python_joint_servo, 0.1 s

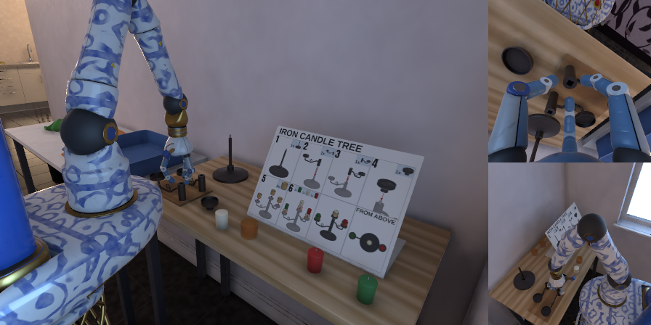R joints -13 22 -11 137 11 22 -84, 368 14 89, 0 0 -100, 25 97 0, 40, tips 0 -29 147, 24 14 147, -24 14 147. Torso joints 583. Base. Camera -354 -584 511, 83 42 -37, 45 -89 1
arm.servo_j([-0.224, 0.380, -0.195, 2.394, 0.194, 0.382, -1.459])
arm.gripper.move(0.040)
arm.move_thumb(0.000, -0.029, 0.147)
arm.move_index(0.024, 0.014, 0.147)
arm.move_middle(-0.024, 0.014, 0.147)
torso.move(0.583)
base.move(0.000, 0.000, 0.000)

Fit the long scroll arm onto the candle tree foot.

arm.servo_j([-0.207, 0.423, -0.170, 2.394, 0.213, 0.337, -1.471])
arm.gripper.move(0.031)
arm.move_thumb(0.000, -0.024, 0.147)
arm.move_index(0.019, 0.011, 0.147)
arm.move_middle(-0.020, 0.011, 0.147)
